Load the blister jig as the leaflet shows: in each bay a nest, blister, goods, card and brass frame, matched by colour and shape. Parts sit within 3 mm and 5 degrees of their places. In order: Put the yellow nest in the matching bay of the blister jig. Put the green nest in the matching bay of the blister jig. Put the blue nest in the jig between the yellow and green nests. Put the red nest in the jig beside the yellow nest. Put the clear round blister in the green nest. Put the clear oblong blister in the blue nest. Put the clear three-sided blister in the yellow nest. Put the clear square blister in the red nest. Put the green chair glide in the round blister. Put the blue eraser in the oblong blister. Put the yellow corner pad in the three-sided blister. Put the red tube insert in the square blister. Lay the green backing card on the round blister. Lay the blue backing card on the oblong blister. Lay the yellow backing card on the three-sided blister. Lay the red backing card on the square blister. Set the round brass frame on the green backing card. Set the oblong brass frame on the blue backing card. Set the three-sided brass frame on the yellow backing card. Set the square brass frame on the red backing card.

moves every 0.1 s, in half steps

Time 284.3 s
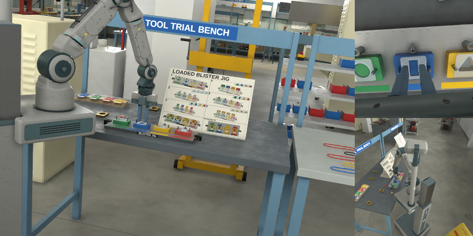C515 R475633714500600500598500480018e441498690

R471456502500488500500
R444464507500476500522
R412476512500460500500
R388484514500448500500e438470500
R375492513500442500500e438474507
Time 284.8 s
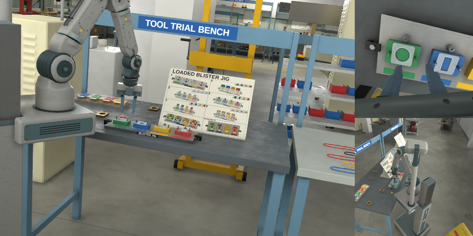C515 R454625716500600500599500513040e429489686

R375498515500442500500e442480506
R375502513500444500500e447486510
R375506513500444500500
R382516513500442500500
R395526512499444502500
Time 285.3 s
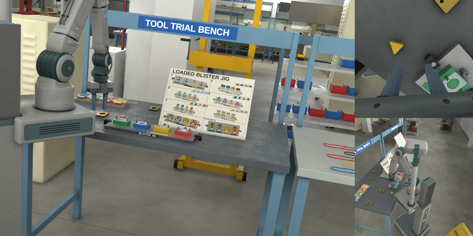C515 R421628720501600500578499562040e414486691

R427532507499458502500
R458532504499472502500
R485522501500486500500
R497508501
hold
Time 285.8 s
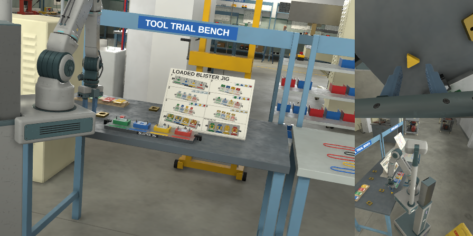C515 R413633721500600500566500575040e409489699

hold
hold
hold
R497520501500506500500
R497538501500512500500
R497544501500512500500
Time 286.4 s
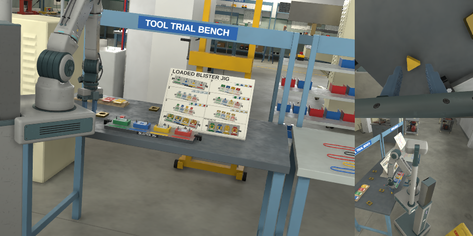C515 R413637721500600500569500572040e410492703

R498536499
R501520498
hold
R500500500
hold
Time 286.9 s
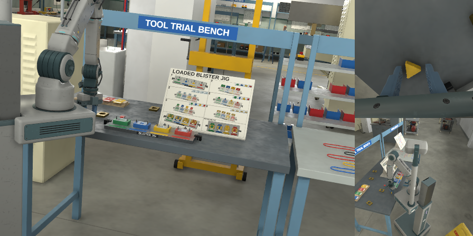C515 R413642721500600500571500570040e410496708

R500500500500500500479
hold
hold
hold
R500496500
R500478500500500500491
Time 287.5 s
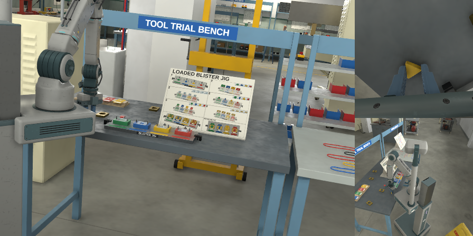C515 R413642721500600500571500570025e410496708

R503458499
R514440497500498500500
R530434494500496500500
R561440491500490500500
R590454489499482502500
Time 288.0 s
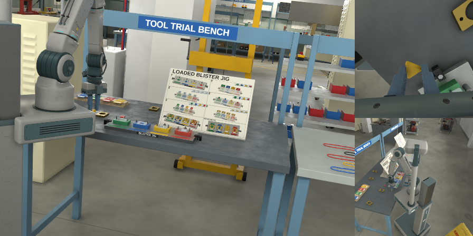C515 R420627720501600500568499573025e413486691

R612468486499478502500
R621480484500478500500
R621488484501478498500
R621494484501476498500
R622498482500476500500
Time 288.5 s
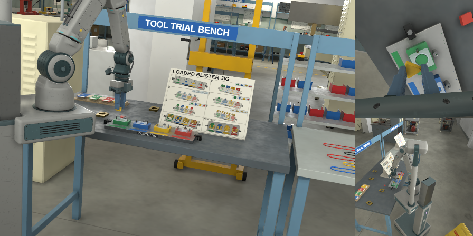C515 R451622716500600500551500586025e431486678

R622500482500476500500
R621502484501476498500e560528477
R621504484501478498500e559532479
R620508483500478500500
R615512483500478500500
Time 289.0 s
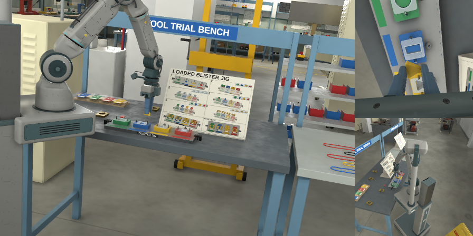C515 R484623711499600500531500595025e448494671

R593520486501484498500
R567526491501490498500
R536534496
R511536498
R500524500
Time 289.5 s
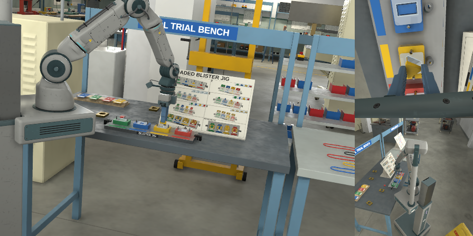C515 R499631709499600500523500597025e459504670

hold
hold
hold
R499502502500502500500
R497504501500504500500
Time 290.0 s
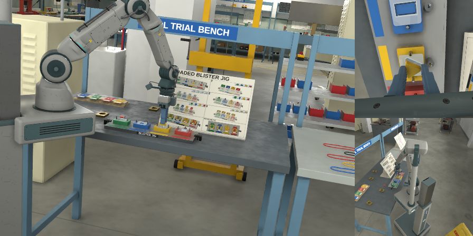C515 R499632709500600500524500597025e460504670

R498508499
R500510500
R500512500
R500512500
R500510500
